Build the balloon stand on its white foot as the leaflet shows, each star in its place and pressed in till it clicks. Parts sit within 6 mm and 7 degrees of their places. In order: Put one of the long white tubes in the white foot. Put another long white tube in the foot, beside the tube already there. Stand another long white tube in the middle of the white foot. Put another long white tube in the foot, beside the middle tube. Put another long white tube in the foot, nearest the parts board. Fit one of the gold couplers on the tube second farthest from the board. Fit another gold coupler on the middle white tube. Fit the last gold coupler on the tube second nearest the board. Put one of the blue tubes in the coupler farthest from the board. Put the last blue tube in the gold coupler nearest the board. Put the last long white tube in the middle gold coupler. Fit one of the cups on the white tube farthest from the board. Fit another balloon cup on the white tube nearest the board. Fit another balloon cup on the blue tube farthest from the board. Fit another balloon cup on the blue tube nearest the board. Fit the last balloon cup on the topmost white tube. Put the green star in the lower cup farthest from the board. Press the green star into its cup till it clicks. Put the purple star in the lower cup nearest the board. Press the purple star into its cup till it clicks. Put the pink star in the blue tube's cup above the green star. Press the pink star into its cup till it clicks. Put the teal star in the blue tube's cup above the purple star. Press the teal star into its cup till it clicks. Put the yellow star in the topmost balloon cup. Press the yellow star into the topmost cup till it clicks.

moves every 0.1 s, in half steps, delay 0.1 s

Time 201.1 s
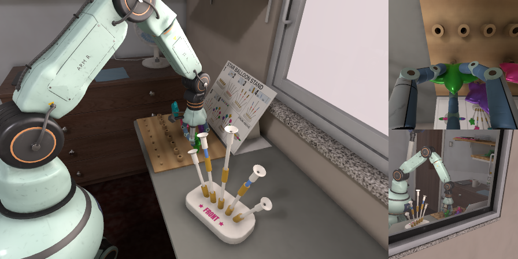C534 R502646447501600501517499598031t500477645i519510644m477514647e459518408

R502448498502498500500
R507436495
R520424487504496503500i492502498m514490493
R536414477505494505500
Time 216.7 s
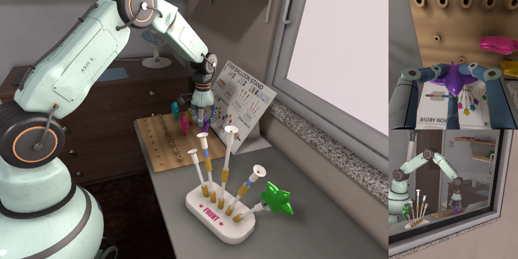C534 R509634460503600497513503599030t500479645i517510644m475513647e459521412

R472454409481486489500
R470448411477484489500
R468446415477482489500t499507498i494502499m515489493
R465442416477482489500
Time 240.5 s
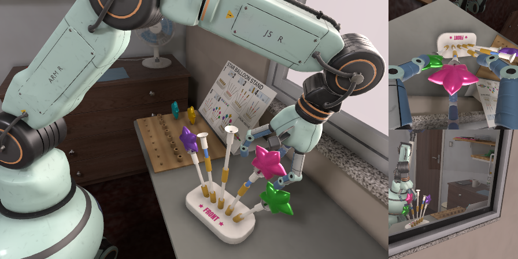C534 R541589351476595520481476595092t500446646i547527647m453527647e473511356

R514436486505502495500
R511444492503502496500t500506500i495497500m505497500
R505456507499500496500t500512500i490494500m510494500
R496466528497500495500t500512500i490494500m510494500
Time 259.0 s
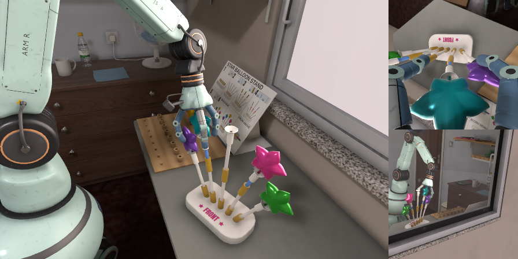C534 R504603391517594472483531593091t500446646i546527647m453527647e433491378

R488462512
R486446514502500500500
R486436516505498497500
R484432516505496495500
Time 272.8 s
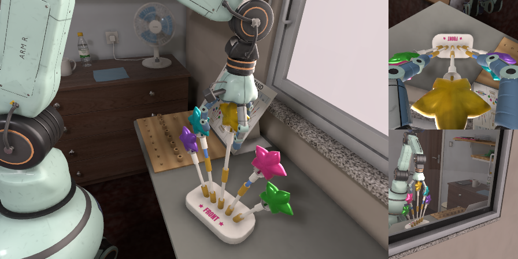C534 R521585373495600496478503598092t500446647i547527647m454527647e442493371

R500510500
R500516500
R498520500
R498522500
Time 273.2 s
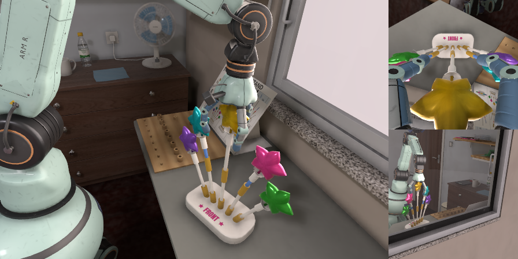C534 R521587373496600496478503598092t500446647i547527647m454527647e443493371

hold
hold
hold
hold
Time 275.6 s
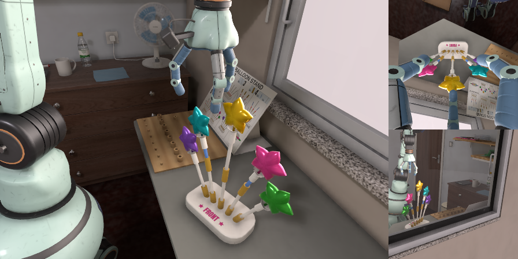C534 R503553357501600500478500598092t500446647i547527647m454527647e418487369

R468496469
R480506481
R491506491
hold
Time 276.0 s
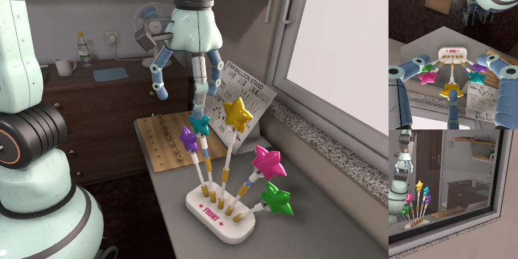C534 R497552351500600500478500598092t500446647i547527647m454527647e412487371

R500500500
hold
hold
hold
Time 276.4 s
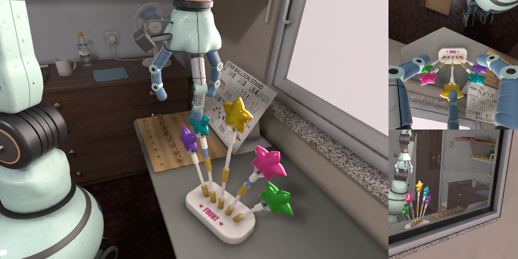C534 R497552351500600500478500598092t500446647i547527647m454527647e412487371

hold
hold
hold
hold
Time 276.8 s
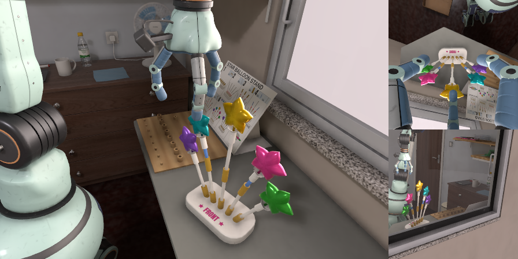C534 R497552351500600500478500598092t500446647i547527647m454527647e412487371

done
